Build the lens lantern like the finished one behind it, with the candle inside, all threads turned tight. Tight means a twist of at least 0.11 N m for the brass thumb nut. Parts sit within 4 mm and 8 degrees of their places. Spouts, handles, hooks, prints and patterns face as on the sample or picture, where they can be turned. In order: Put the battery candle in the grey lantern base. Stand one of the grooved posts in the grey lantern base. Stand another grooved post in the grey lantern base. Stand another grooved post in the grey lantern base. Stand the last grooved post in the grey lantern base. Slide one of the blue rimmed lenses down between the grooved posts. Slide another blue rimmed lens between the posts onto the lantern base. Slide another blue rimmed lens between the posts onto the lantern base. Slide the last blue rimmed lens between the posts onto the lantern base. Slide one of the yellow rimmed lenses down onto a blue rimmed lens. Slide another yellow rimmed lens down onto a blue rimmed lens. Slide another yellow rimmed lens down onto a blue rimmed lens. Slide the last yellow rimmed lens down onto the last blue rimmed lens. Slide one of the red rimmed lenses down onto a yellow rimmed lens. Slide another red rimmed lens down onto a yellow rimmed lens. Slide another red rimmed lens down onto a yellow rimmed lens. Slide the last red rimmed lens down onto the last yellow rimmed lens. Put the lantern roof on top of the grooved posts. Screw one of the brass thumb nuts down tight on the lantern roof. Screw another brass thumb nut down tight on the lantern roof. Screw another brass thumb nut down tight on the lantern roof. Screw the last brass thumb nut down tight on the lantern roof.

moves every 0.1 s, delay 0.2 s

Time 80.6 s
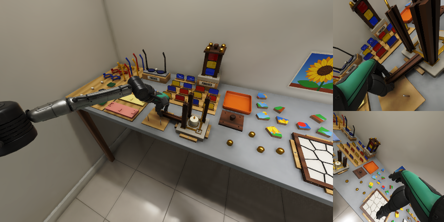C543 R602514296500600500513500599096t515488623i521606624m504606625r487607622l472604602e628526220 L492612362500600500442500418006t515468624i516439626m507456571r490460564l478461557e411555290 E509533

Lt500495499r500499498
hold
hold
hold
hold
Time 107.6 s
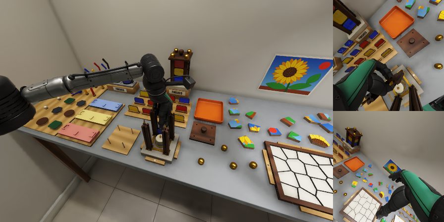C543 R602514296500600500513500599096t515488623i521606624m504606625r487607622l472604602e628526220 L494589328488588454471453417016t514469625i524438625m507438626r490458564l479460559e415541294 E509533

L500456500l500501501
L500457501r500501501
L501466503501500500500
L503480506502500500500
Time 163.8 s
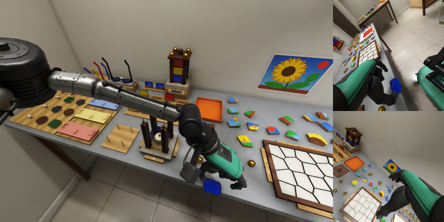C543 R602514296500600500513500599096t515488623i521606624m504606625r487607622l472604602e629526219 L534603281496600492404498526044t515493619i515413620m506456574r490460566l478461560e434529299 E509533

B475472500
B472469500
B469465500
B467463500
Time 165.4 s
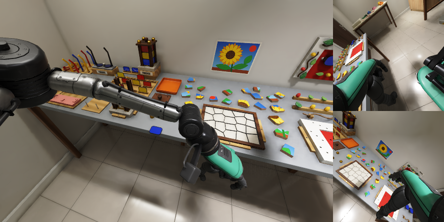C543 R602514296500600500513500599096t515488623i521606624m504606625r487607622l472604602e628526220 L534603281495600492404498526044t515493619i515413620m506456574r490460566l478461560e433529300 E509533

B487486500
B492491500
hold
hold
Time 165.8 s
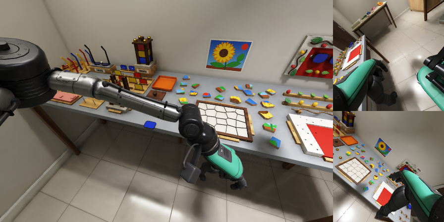C543 R602514296500600500513500599096t515488623i521606624m504606625r487607622l472604602e628526221 L534603281495600492404498526044t515493619i515413620m506456574r490460566l478461560e433529300 E509533

hold
Li500499500
Lt500504502i502495503m499499509
Lt502510504i504492505m498493529
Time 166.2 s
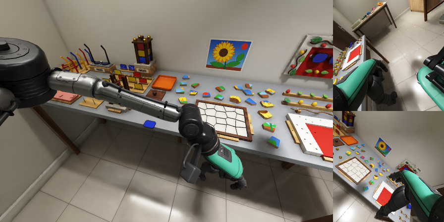C543 R602514296500600500513500599096t515488623i521606624m504606625r487607622l472604602e628526220 L534603281496600492404498526044t515493619i515413620m506456574r490460566l478461560e434529299 E509533

Lt501515504i505485504m499466546
Lt499514502i506487501m500446539
Lt501507500i505492499m500451519
Lt499503499m502469503
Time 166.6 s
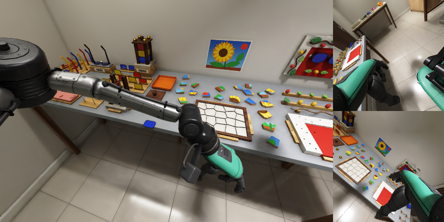C543 R602514296500600500513500599096t515488623i521606624m504606625r487607622l472604602e628526220 L534603281496600492404498526090t515511624i521396625m505415625r490460566l478461560e433529300 E509533

Lm501486500
Lt499501500
hold
hold
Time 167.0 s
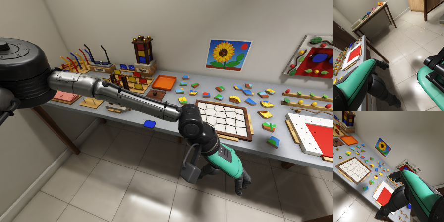C543 R602514296500600500513500599096t515488623i521606624m504606625r487607622l472604602e628526220 L534603281496600492404498526096t515512623i523397625m506394626r490460566l478461560e433529300 E509533

hold
L494499509500492497500t500491501i501503500m500505499
L486499520500483493500t500488501i501509500m500511499
L476499532500474489500t500488501i500509500m500512500
L468499537500469487500t500488500m500513500
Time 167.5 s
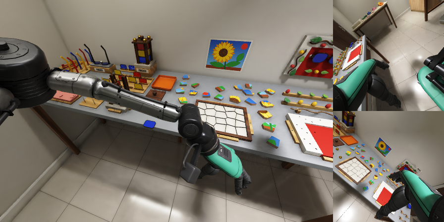C543 R602514296500600500513500599096t515488623i521606624m504606625r487607622l472604602e628526220 L532603284498600492402500520093t515507624i524401626m506397625r490460566l478461560e428528298 E509533

L464499537502467486500t500487500i500507499m500513500e438519475
L464499535503467487500t500488500i500509499m500512500e437541469
L461500535505467488500t500488500i500510499m500512500e442547462
L457501536507466489500t500489500i500512500m500512500e451541458
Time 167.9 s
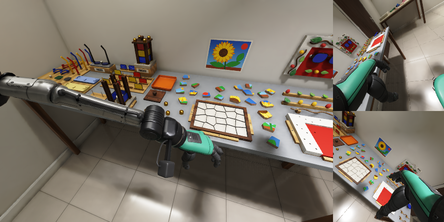C543 R602514296500600500513500599096t515488623i521606624m504606625r487607622l472604602e628526220 L520603298519598498404518477063t515491624i524412626m506414625r490460566l478461560e405535288 E509533

L455500534509466490500t500491500i500512500m500512500
L453501532509466491500t500492500i500512500m500505500
L452501529510466493500t500498500i500505500m500505500
L451501527512466494500t500497500i500504500
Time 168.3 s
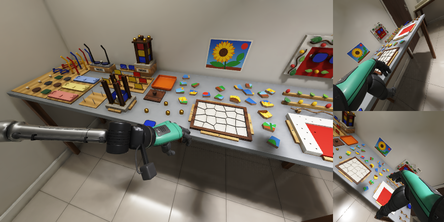C543 R602513296500600500513500599096t515488623i521606624m504606625r487607622l472604602e628526220 L503602313530593520429536440036t515479624i524427625m506429625r490460566l478461560e388549271 E509533

L452504523516468493500t500497499i500501500e489509478
L454509520520472491500t499500500i501500500
L462515515525479489500t500497500i500501500m500502500
L473521510529487489500t501490498i499505499m500505498r500500498l501499498
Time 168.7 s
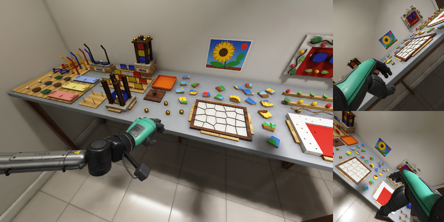C543 R602514296500600500513500599096t515488623i521606624m504606625r487607622l472604602e628526220 L483603324523584549466554424028t515474624i524431625m506432625r490460566l478461560e382553260 E509533

L482524506532493489500t500498500i500501500m500501500r500500501l501500500
L489528508533497490500t500503500m501498500r500500501e522538512
L493530512532500490500e530541517
L500525517524501493500m500498501
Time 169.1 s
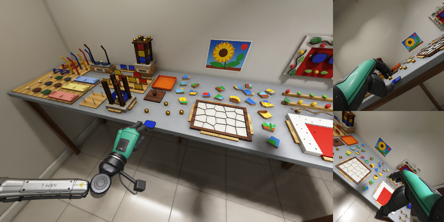C543 R602514296500600500513500599096t515488623i521606624m504606625r487607622l472604602e628526220 L471611330523548585489588453023t515471624i524433625m506434625r490460566l479461559e386565260 E509533

L504517519512500497500
L505508514
L502503506500500500500
hold
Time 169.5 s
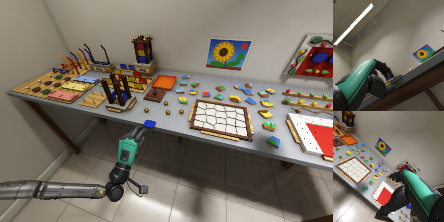C543 R602513296500600500513500599096t515488623i521606624m504606625r487607622l472604602e628526220 L471617336526526593494596474028t515474624i524432625m506432626r490460566l479461560e395575265 E509533

hold
hold
hold
hold
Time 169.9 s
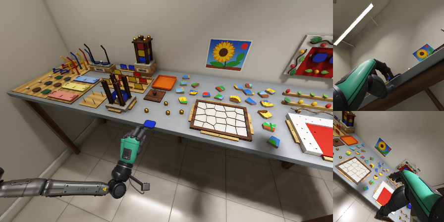C543 R602514296500600500513500599096t515488623i521606624m504606625r487607622l472604602e628526220 L471617337526527593494596474028t515474624i524432625m506432626r490460566l479461560e395575265 E509533

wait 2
L502498504
L505497509501499500500
L506496512
L506496511501500500500
L505496511501500500500
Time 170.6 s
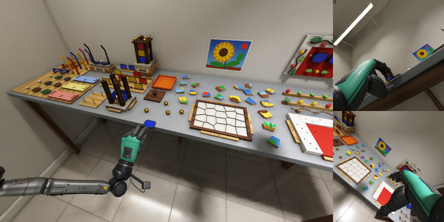C543 R602514296500600500513500599096t515488623i521606624m504606625r487607622l472604602e628526220 L472617339526526593495597475028t515475624i524432625m506432626r490460566l479461560e397575267 E509533

L505496511
L503498507501500500500
hold
hold
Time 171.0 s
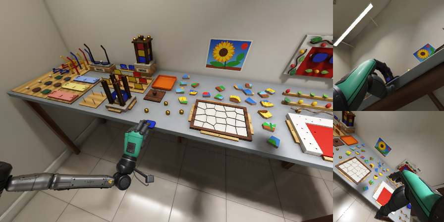C543 R602514296500600500513500599096t515488623i521606624m504606625r487607622l472604602e628526220 L474615344526525593495597476028t515474624i524432625m506432626r490460566l479461560e399576268 E509533

hold
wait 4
L500500500t500496500i500504500m500506499
hold
Li500505500m500505500
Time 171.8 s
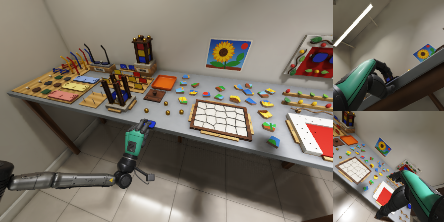C543 R602514296500600500513500599096t515488623i521606624m504606625r487607622l472604602e628526220 L474615344526524594494597476023t515473624i524434625m506435625r490460566l479461560e399576268 E509533

Lt500497500i500505500m500504500
Lt500497500i500505500m500504500
Li500505500m500505500
Lt500497500i500505500m500504500
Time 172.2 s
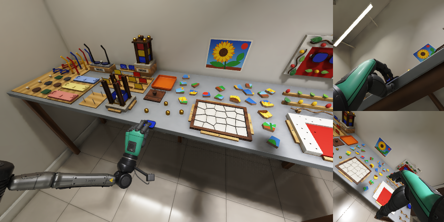C543 R602514296500600500513500599096t515488623i521606624m504606625r487607622l472604602e628526220 L474615344526524594494597476015t515469624i524440625m506440625r490460566l479461560e399576268 E509533

Lt500497500i500505500m500505500
Lt500497500i500505500m500505500
Lt500497500i500505500m500505500
Lt499496500i500502500m501500500
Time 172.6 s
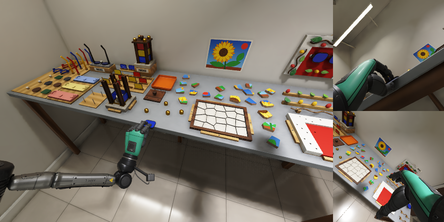C543 R602514296500600500513500599096t515488623i521606624m504606625r487607622l472604602e628526220 L474615344526524594494597476006t516466624i524445626m506446625r490460566l479461560e399576268 E509533

Lt500498500i499502499m500501499
Lt500495498i498504498m500503498r500500498l500500499
Lt501491497i498506497m499506497r500500497l500500497
Lt501491497l501500497
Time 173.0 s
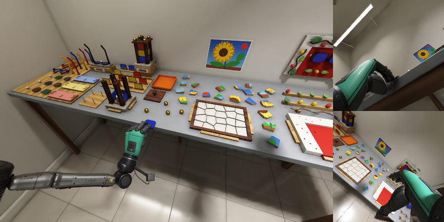C543 R602514296500600500513500599096t515488623i521606624m504606625r487607622l472604602e628526220 L474615344526524594494597476003t515464624i524446626m506446625r490460566l479461559e399576268 E509533

L500501499t501491497i499507497m499506497r500500497
Li499507498r500500497l501499497
hold
Li498507498r500500497l500500498
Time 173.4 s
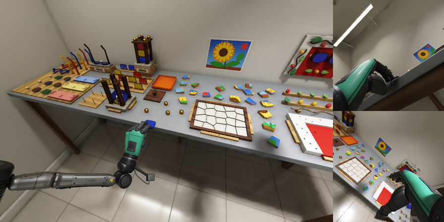C543 R602514296500600500513500599096t515488623i521606624m504606625r487607622l472604602e628526220 L474615344526524594495597477001t515463623i525447625m506447625r490460561l479461555e399576268 E509533

Lr500499497l500500498
hold
hold
Lr500499498l500499498
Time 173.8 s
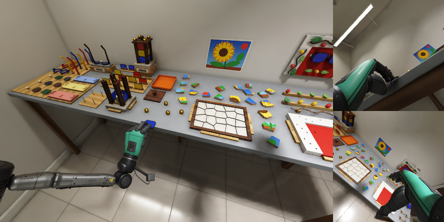C543 R602514296500600500513500599096t515488623i521606624m504606625r487607622l472604602e628526220 L474615344526524594495597477001t515463623i524447626m506447625r490459557l479460552e399576268 E509533

hold
hold
Lt501492498i498507497r499499499l500499499
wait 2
L500494498
L499485497498500501500
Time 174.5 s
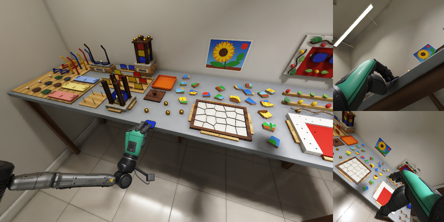C543 R602514296500600500513500599096t515488623i521606624m504606625r487607622l472604602e628526220 L474615344526524594495597477001t515463624i524447626m506447625r490458556l478459551e399576268 E509533

L499474499489499503500
L500467501480499506500
L501464503474500508500
L502466504472501508500
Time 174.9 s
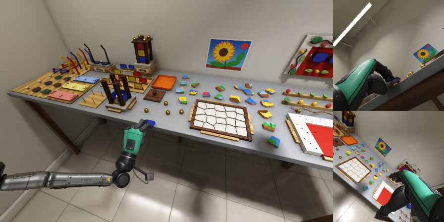C543 R602513296500600500513500599096t515488623i521606624m504606625r487607622l472604602e628526220 L474609343524534591492594467000t515463624i524448625m506448625r490458556l478459551e392569266 E509533

L503468506471501508500
L503468507472500508500
L503468508473500508500
L503467509474500508500
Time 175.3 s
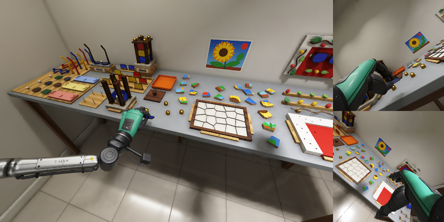C543 R602514296500600500513500599096t515488623i521606624m504606625r487607622l472604602e628526220 L475596345518572567482569430000t515463624i524448625m506448625r490458556l478459551e385555264 E509533

L503464511474500508500
L504457514474500508500
L506450517474500508500
L507445518475501508500
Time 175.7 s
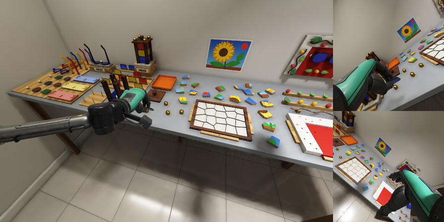C543 R602514296500600500513500599096t515488623i521606624m504606625r487607622l472604602e628526220 L476584347511591540477542412000t515463624i524448625m506448625r490458556l478459551e388545271 E509533

L507447517478501507500e533471533
L506456514482500505500e528475525
L505468509487500503500
L502484504493500502500t501491497m500505498r500499500
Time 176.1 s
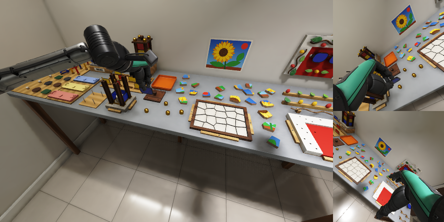C543 R602514296500600500513500599096t515488623i521606624m504606625r487607622l472604602e628526220 L478561353502600506473506404000t515463624i524448625m506448625r490458556l478459551e399535284 E509533

hold
L499501500
hold
L500500500
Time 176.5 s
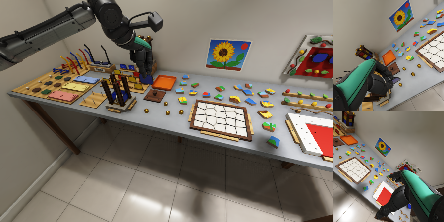C543 R602514296500600500513500599096t515488623i521606624m504606625r487607622l472604602e628526220 L479557354500600499473500404000t515463624i524448625m506448625r490457556l478459551e402532286 E509533

hold
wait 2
B503504500
B509510500
B516518499
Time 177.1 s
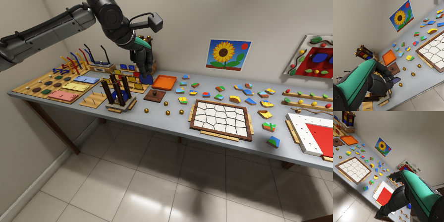C543 R602514296500600500513500599096t515488623i521606624m504606625r487607622l472604602e628526220 L479557354500600500473500404000t515463624i524448625m506448625r490457556l478459551e402533287 E509533

B522525499
B527531499
B532536500
B535540499
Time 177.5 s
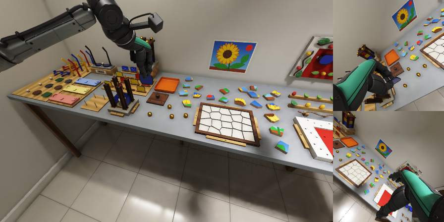C543 R602514296500600500513500599096t515488623i521606624m504606625r487607622l472604602e630526218 L479557354500600500473500404000t515463624i524448625m506448625r490457556l478459551e404532285 E509533

B538544499
B540546498
B542548499
B543549499
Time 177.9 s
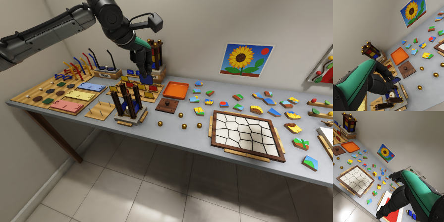C543 R602514296500600500513500599096t515488623i521606624m504606625r487607622l472604602e628526220 L479557354500600500473500404000t515463624i524448625m506448625r490457556l478459551e402533287 E509533

B542548499
B541546498
B538543499
B535540499
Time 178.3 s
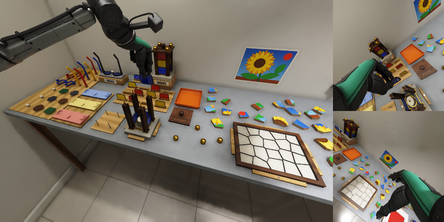C543 R602514296500600500513500599096t515488623i521606624m504606625r487607622l472604602e629526220 L479557354500600500473500404000t515463624i524448625m506448625r490457556l478459551e403532286 E509533

B531535499
B526530499
B521524500
B515517500
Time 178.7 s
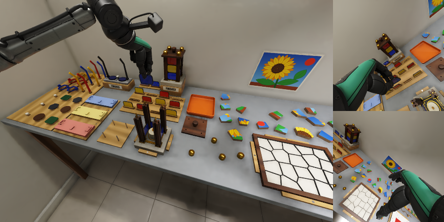C543 R602514296500600500513500599096t515488623i521606624m504606625r487607622l472604602e630526218 L479557354500600499473500404000t515463624i524448625m506448625r490457556l478459551e404532285 E509533

B509510499
hold
hold
hold
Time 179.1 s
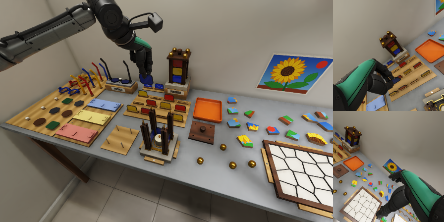C543 R602514296500600500513500599096t515488623i521606624m504606625r487607622l472604602e629526219 L479557354500600499473500404000t515463624i524448625m506448625r490457556l478459551e403532286 E509533

hold
hold
L506495499500506500500
L515490496500515500500
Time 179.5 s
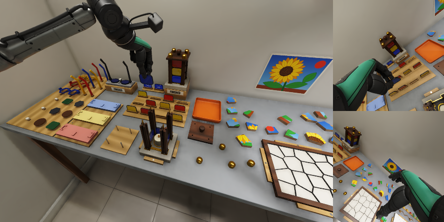C543 R602514296500600500513500599096t515488623i521606624m504606625r487607622l472604602e628526220 L479557354500600500472500404000t515463624i524448625m506448625r490457556l478459551e403532286 E509533

L529491489500528501500
L538497483500539501500
L542502477500546501500
L539502472500548500500
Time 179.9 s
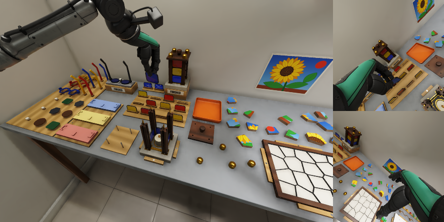C543 R602514296500600500513500599096t515488623i521606624m504606625r487607622l472604602e628526220 L491555349499600500435499424000t515463624i524448625m506448625r490457556l478459551e406533289 E509533

L533503467500549500500e516507509
L527502463500550500500
L520502461500550501500
L514503460500550501500
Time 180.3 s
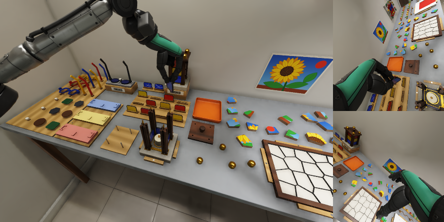C543 R602514296500600500513500599096t515488623i521606624m504606625r487607622l472604602e628526220 L504556336498600501401499483000t515463624i524448625m506448625r490457556l478459551e413536293 E509533

L505503461500549501500
L498503462500549500500e516506506
L490502465500550501500e514504505
L485502468500550501500e515503505
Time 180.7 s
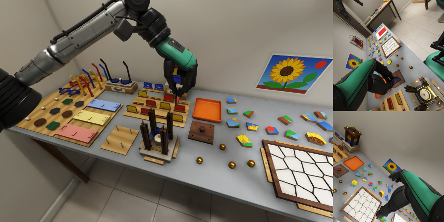C543 R602514296500600500513500599096t515488623i521606624m504606625r487607622l472604602e628526220 L506557321499600503414498550000t515463624i524448625m506448625r490457556l478459551e420540296 E509533

L479503474500550501500e513503504
L475503480500550501500e507492502
L471503487501550501500t502491497m500506497e503478501
L469503494501549501500e499469499
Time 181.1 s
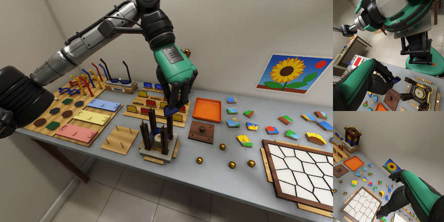C543 R602514296500600500513500599096t515488623i521606624m504606625r487607622l472604602e628526220 L498558311502600504466497594000t515463624i524448625m506448625r490457556l478459551e424540298 E509533

L471505500500543501500e496463496
L476510504500535501500e496461494
L485515504500521501500e496471494
L493518502500509501500e498483496
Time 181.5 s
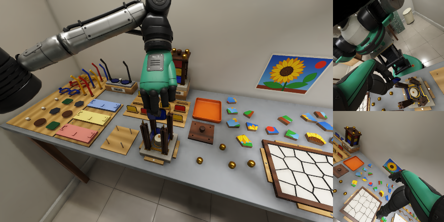C543 R602514296500600500513500599096t515488623i521606624m504606625r487607622l472604602e628526220 L489560311504600503517496598000t516463624i524448625m507448625r490457556l478459551e423526297 E509533

L498513501
hold
hold
hold
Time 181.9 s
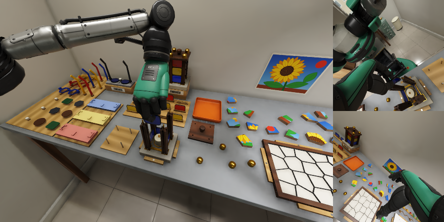C543 R602514296500600500513500599096t515488623i521606624m504606625r487607622l472604602e628526220 L487565311504600502525497597000t516463624i524448625m507448625r490457556l478459551e423522295 E509533

hold
L500504499500501500500
L501508499500502500500
L500511499
L500510500
